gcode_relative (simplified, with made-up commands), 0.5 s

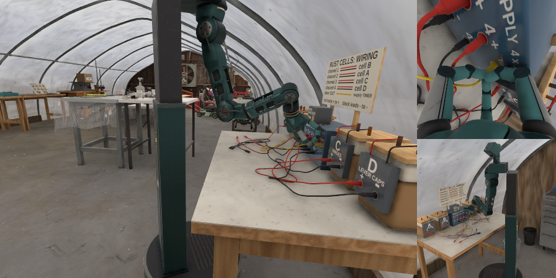R 438 -282 100, 54 -42 -73, -2 -88 48, 1, tips 0 -11 137, 4 2 133, -10 6 137. Base. Camera -248 -925 327, 32 92 -25, 95 -32 2

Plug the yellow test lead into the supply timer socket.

G91 G1 X-15.0 Y7.3 Z0.2 A0.0 B0.0 C0.0 S0.0
M100 (base) 0.4 0.0 0.0
